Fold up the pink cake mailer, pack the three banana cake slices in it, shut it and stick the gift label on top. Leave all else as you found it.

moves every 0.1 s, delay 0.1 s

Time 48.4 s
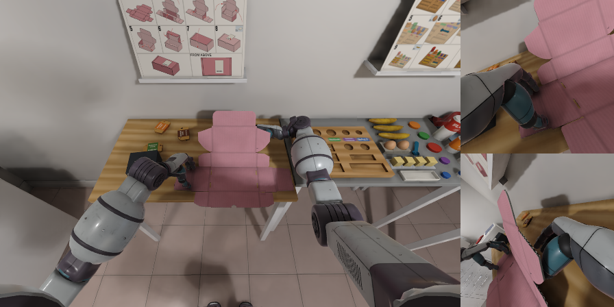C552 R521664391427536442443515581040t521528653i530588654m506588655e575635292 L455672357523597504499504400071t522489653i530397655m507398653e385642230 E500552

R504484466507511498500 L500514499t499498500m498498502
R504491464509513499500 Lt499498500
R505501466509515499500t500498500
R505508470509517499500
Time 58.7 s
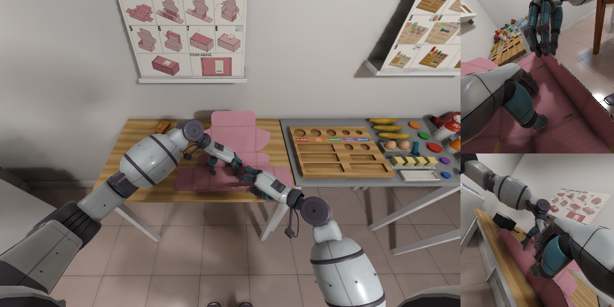C552 R517658335453577544444436552043t518525653i530588654m506588655e588650193 L493672362503600491400503500070t522487653i530397655m506397655e393626286 E500552

R518492488
hold
hold
Lt497499501
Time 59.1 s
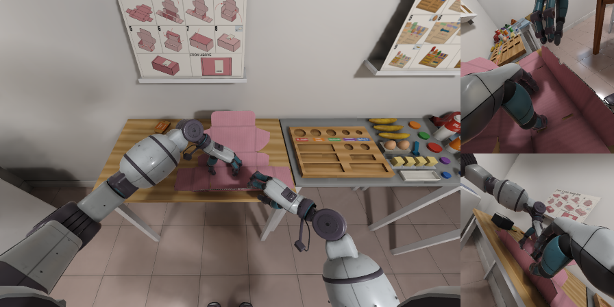C552 R524655328454576545445435553041t521527653i530588654m506588655e591646185 L493672362503600491400503500071t522488652i530397655m506397654e393626286 E500552

hold
R500501501
R505501501497500502500
R513502500491502507500
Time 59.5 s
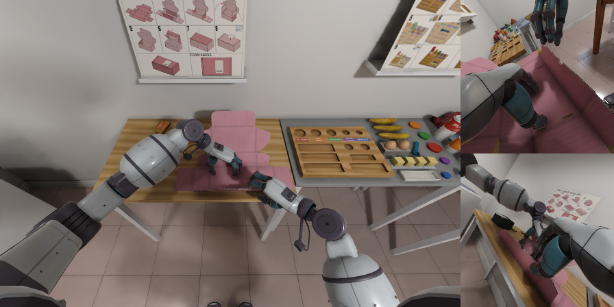C552 R524655328454576545445436553041t521527653i530588654m506588655e591646185 L493672361502600491400502500070t522487653i530397655m506397654e393626286 E500552

R519502500487503510500
R521503500485504511500e504498499
R521503501485503511500e504499501 Lm501497502
R520504500485503511500
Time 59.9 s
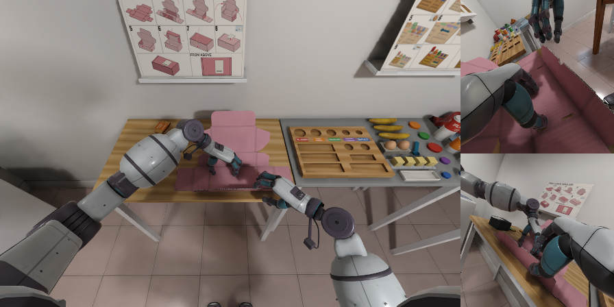C552 R530655327446577535454439565041t521527653i530588654m506588655e593646185 L493672361502600491400502500070t522487653i530397655m506397654e393626286 E500552

R521504500485503511500 Lt496500500
R521504500485504510500
R521504500485504510500
R521504500485504511500
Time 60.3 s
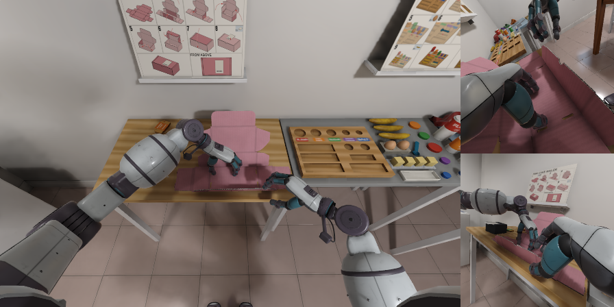C552 R538656326436574522467448578041t521527653i530588654m506588655e596645185 L493672362503600491400503500070t522487653i530397655m506397655e393626286 E500552

R521505502485503511500 L499515499498501500500
R521506503485503511500
R521507506485503510500e507499507
R520509507484504510500e506500509
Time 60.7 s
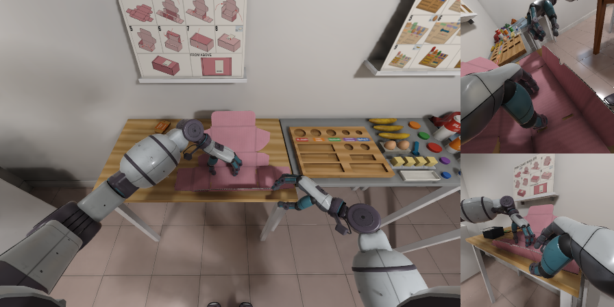C552 R546657325426566510478461589041t521527653i530588654m506588655e600643186 L493672362503600491400503500070t522487653i530397655m506397655e393626286 E500552

R517510511485504511500e507501513
R513512515485504511500e507502516 Lm500496501
R509511519485503511500e505504520
R504512520485503510500
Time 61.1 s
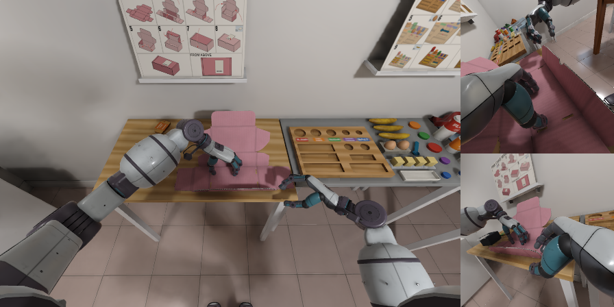C552 R553661329417555501487479597041t521527653i530588654m506588655e603644191 L493672362503600492400503500070t522487653i530397655m506397654e393626286 E500552

R501513523486503509500
R499515527488503508500
R499513524492502505500
R499508514
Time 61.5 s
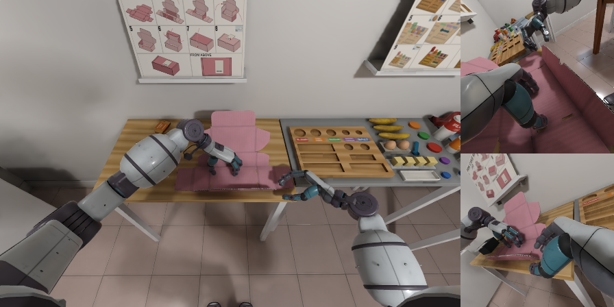C552 R553665337410542495493496600041t521527653i530588654m506588655e604646201 L493673362502600491400502500070t521487653i530397655m506397654e393626286 E500552

Lm500496502
hold
hold
hold
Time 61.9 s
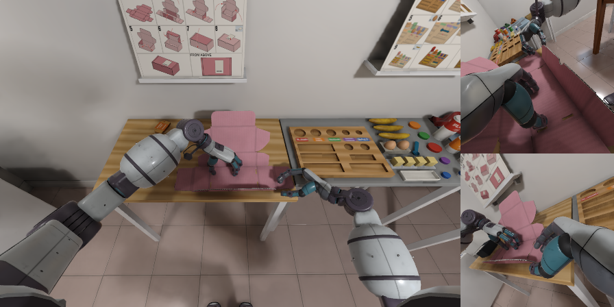C552 R553667340409541494493499600041t521527653i530588654m506588655e603647204 L493673362502600491400502500070t521487653i530397655m506397654e393626286 E500552

hold
R500502503 Lm500495502
Lt496499500
hold
hold
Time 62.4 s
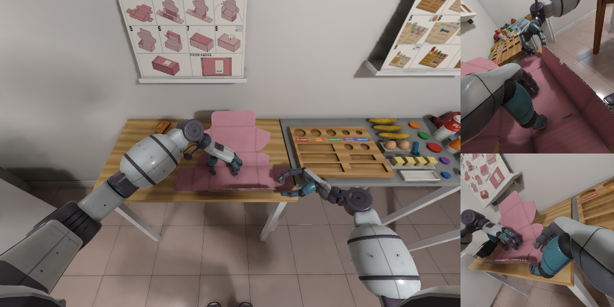C552 R553667340409541494494499600041t521527653i530588654m506588655e603647205 L493672362502600491400502500070t521487653i530397655m506397654e393626286 E500552

R490503502
R479505502
R472506501
R474505503
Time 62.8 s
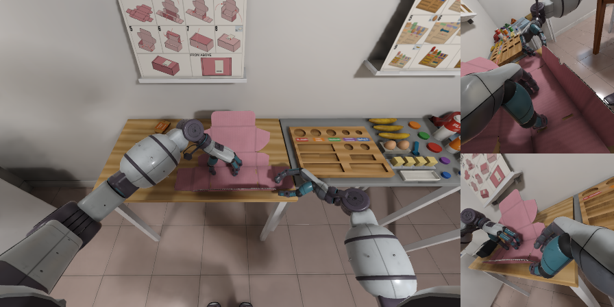C552 R549668340409541494493499600041t521527653i530588654m506588655e602647205 L493672362502600491400502500070t521487653i530397655m506397654e393626286 E500552

R484503515
R493501528
R496501536 Lt496500500
R493502536t500501500 Lm501495502
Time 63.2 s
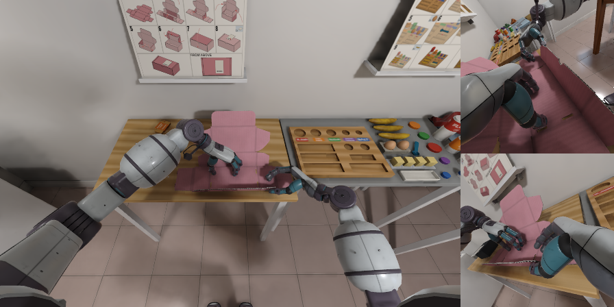C552 R542668346409541494493499600041t521526653i530588654m506588655e599650210 L493672362502600492400502500070t521487653i530397655m505397654e393626286 E500552

R484502529500502500500t500503499
R475501520500504500500
R469502508500507500500e475509496
R469501501500509500500t501503500
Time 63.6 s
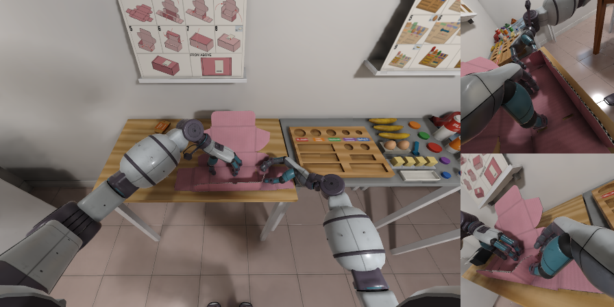C552 R536669356409540496495499600041t521526653i530588654m506588655e595652220 L493672362502600491400502499070t522487653i530397655m506397654e393626286 E500552

R471501497500508500500t501502500
R475500498500506500500
R485501500
R497502501t501499501
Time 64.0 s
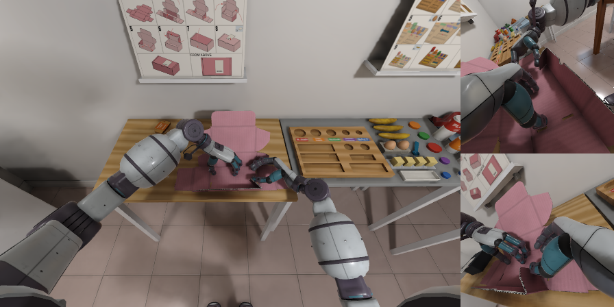C552 R525668357409540505505499600038t521530653i530588654m506588655e586655215 L493672362503600491400503499070t521487653i530397655m506397655e393626286 E500552

R522501502500499500500
R543500503500497500500
R556500504500497500500t500498500 Lm500495502
R555500507500497500500t499499500e528491510
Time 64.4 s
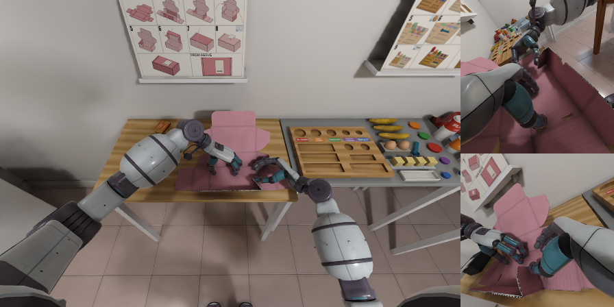C552 R532668356409541504504499600039t522529654i530588654m506588655e590653215 L493672362503600491400503499070t521487653i530397655m506396655e393626286 E500552

R546501519499496500500e521493523
R534500534499496500500
R519501548500496500500
R504503551500497500500
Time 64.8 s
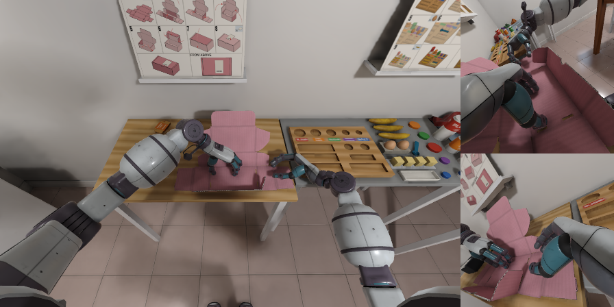C552 R550667363408540500499499600040t521528653i530588654m506588655e599650224 L493672362503600492400503500070t521487653i530397655m506397655e393627286 E500552

R479504538499497499500
R462503517499497499500 Lm500494502
R468503491 Lm500494501
R487502473
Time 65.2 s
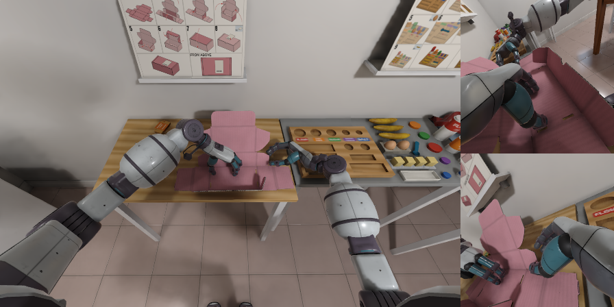C552 R545668377409540495494500600040t521528653i530588654m506588655e597650241 L493672361503600491400503500070t522487653i530397655m506397655e393626286 E500552

R499502464 Lm500494501
R497502464
R487502469500500500500
R478503474500501500500i500497500 Lm500494502
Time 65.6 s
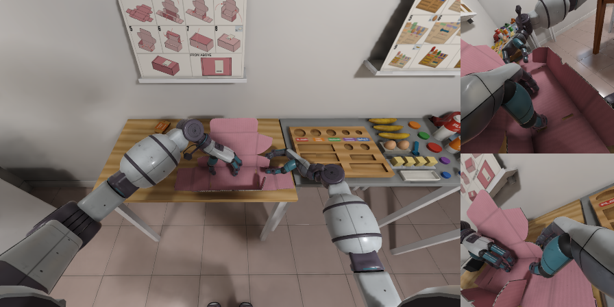C552 R541668365409541495494499600041t521528653i530591655m506588655e597651228 L493673362502600491400502500070t521487653i530397655m506397654e393626286 E500552

R470502483500505500500
R466503490499508501500i500496500
R466503495499508501500t497492501
R472500499500505500500t499495500 Lm499494502
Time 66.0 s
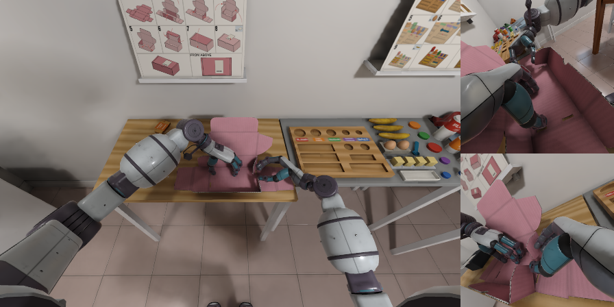C552 R531669357409541501501499600037t522530653i530587655m506588655e591653217 L493673361502600491400502500070t521487653i530397655m506397654e393626286 E500552

R483501501500502500500i500501500 Lm499494502
R496501502t500497500
R516501503i500502500e504499499 Lt497501499
R533500503t500499500m500501499
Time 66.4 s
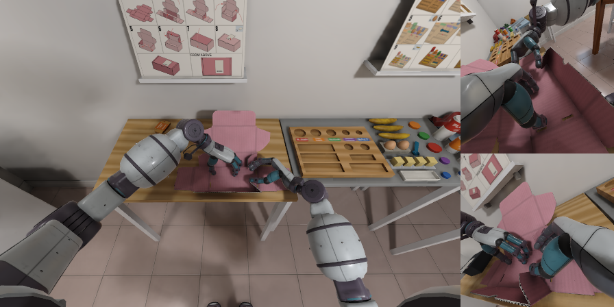C552 R524668356409541506506499600041t521526653i530587655m506588655e587654215 L493672361502600491400502500070t520487653i530397655m506396654e393626286 E500552

R543499503
R542498503t500501500 L499514500t498500500m498494502
R527500503t501502500 Lt498500501
Rm500500501
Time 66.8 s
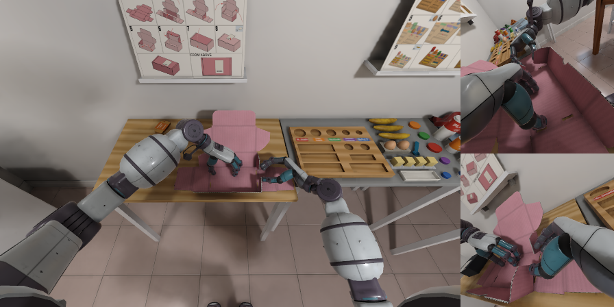C552 R538667357409541506506499600042t521525653i530588655m506589654e593652214 L493673361503600491400503500071t520488652i530397655m506397654e393627286 E500552

hold
Rt500501500
hold
hold
